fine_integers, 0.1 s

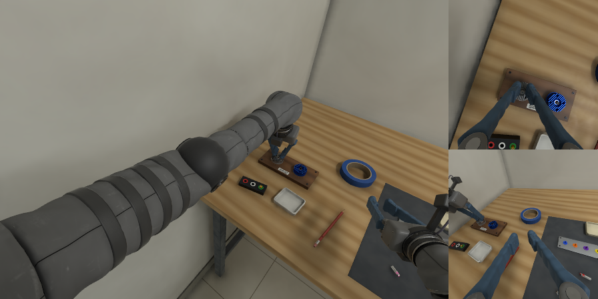R 563 -230 142, 87 13 -47, 14 -99 0, 22. L 769 41 50, 32 -7 -94, -19 -98 0, 12. Camera 119 35 639, 69 23 -68, 33 -94 1
56314,-22970,14169,-26260,-1805,-15716,2200,76863,4094,5023,30483,-2994,5183,1200

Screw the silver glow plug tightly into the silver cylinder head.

56308,-22988,14169,-26254,-1808,-15716,2200,76808,4375,4880,31011,5252,6811,0
